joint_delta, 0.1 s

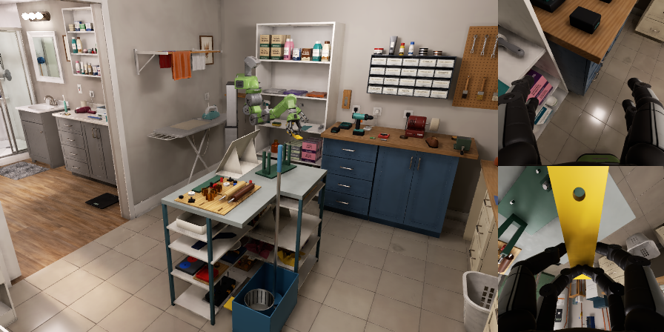R joints 55 19 81 28 39 -129 -28, 385 -694 271, 12 -41 -90, 96 28 1, 34, tips 18 -25 146, 18 26 146, -18 7 146, -18 -4 146. L joints -1 -18 62 89 146 107 -123, 597 190 185, 71 0 -71, 0 -100 0, 126, tips 18 74 147, 18 -74 147, -18 -74 147, -18 74 147. Torso joints 672. Base. Camera 51 -3029 896, 0 94 -35, 100 0 1

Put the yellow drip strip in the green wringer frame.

R533456543483442478658485t500514496i500480494m500482491r500519490 B500500500
